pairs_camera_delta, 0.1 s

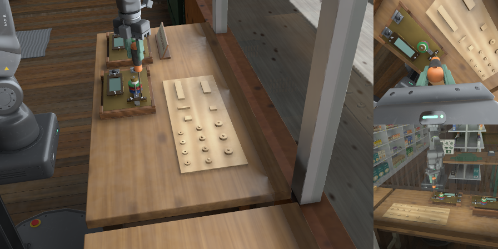R -168 -227 1304, 4 79 61, 86 28 -42, 31. Base. Camera 815, -4 -79 -61

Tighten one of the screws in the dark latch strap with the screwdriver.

position x=+1 y=+0 z=-1 rotation rx=-1.3 ry=-22.5 rz=-17.4 grip=-31
